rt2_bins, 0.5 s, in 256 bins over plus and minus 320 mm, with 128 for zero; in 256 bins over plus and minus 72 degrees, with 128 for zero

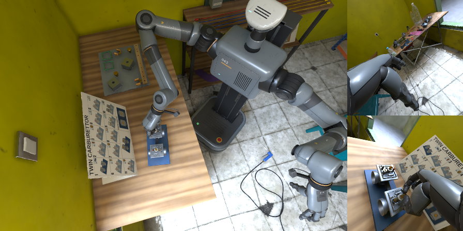R 557 -160 120, 1 0 -100, 100 -7 1, 0, tips 14 36 108, 25 54 110, 6 45 64, -14 42 57. L 423 509 239, 1 0 -100, -64 -77 0, 96, tips 17 13 122, 29 -106 123, 6 -107 125, -18 -107 121. Base. Camera 710 148 1064, -27 -28 -92, -65 76 -3

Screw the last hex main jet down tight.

0 127 128 128 128 128 95 255 128 128 128 128 128 128 128 128 128 128 128 128 128 128 128 128 128 128 0 128 128 128 128 128 128 128 128 128 128 128 128 128 128 128
